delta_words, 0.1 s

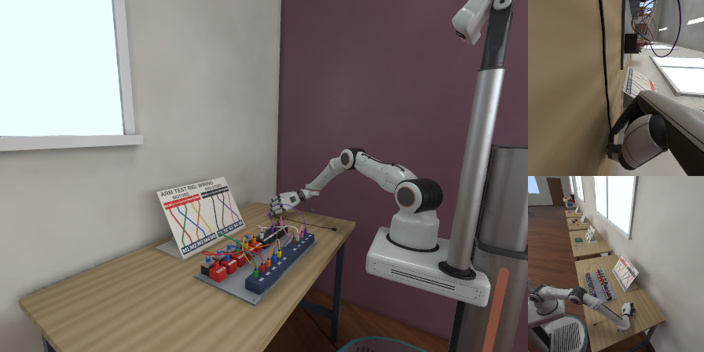R 58 518 1474, -74 56 37, -51 -10 -86, 9, tips 18 45 176, 22 88 178, 9 62 105, -14 57 94, -31 56 84. Base. Camera 533, 0 19 98, 100 -2 0

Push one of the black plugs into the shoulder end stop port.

R down 8 near 2 tipright 1 open 1t503499500i500500500m499501499r500500500l500500500 B500500500
